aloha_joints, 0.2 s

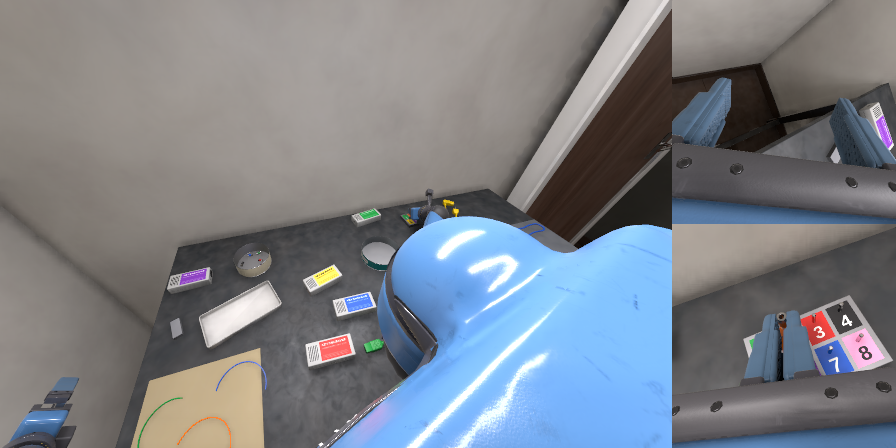R joints 73 44 50 36 -48 135, 400 -905 44, 63 -54 -56, -65 -76 0, 8. L joints 6 0 135 0 -80 -146, 549 263 130, 81 8 -58, 40 -79 45, 94. Torso joints 560. Base. Head -46 41. Camera 88 -61 694, 52 -54 -66, -72 -69 0
[0.102, 0.001, 2.351, 0.002, -1.397, -2.553, 1.00, 1.266, 0.764, 0.869, 0.628, -0.844, 2.357, 0.08, 0.560, 0.000, 0.000, 0.000, -0.808, 0.722]

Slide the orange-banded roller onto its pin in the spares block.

[0.101, 0.002, 2.351, 0.001, -1.398, -2.553, 1.00, 1.265, 0.761, 0.855, 0.637, -0.818, 2.348, 0.00, 0.560, 0.000, 0.000, 0.000, -0.807, 0.722]
